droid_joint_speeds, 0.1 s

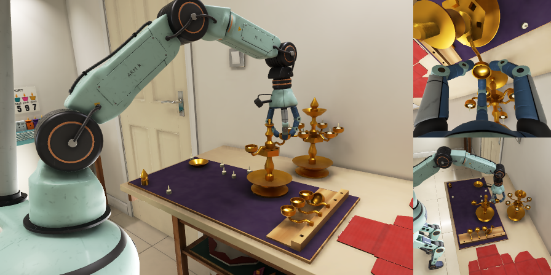R joints 20 37 65 0 68 -48, 564 -221 183, 1 -6 -100, 89 46 -2, 35, tips 0 -26 146, 20 12 145, -23 13 146. Torso joints 245. Base. Camera -299 -571 418, 76 60 -25, 60 -79 -6

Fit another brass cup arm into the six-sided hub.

[0.00, 0.00, 0.00, 0.00, 0.00, 0.00, 0.68, 0.000, -0.037, 0.002, 0.036, 0.017, 0.003, -0.029, 0.017, 0.002, 0.000, 0.000, 0.000, 0.00]
